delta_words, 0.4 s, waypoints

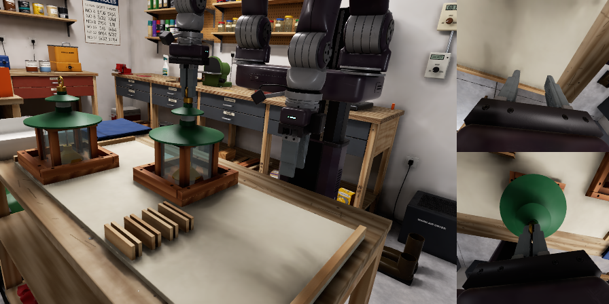R -102 98 807, 1 100 0, -94 1 33, 9. L 147 204 565, 0 100 0, 52 0 85, 52. Base. Camera 1175, 2 31 95, 100 -7 0

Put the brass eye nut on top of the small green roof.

R right 0 ccw 18 open 34 L right 0 tipaway 0 B500500500
